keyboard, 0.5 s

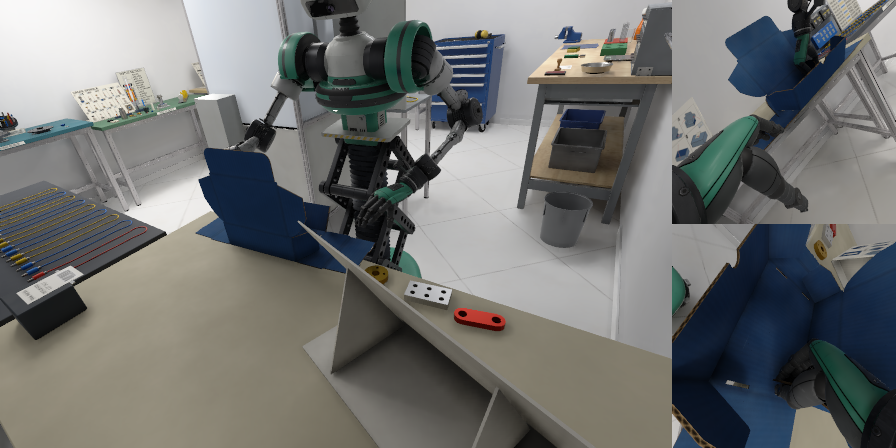R -321 516 873, -32 95 2, 67 24 -71, 0, tips 13 37 124, 19 49 123, 4 50 125, -12 50 120, -27 48 109. L 57 528 874, -40 89 -22, 78 45 43, 96, tips 15 12 123, 21 -104 125, 4 -106 125, -13 -107 122, -27 -101 104. Base. Camera 1333, -6 51 86, 99 11 0

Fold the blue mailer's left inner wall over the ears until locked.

L> a13 f74 s17 k1 q3 j2
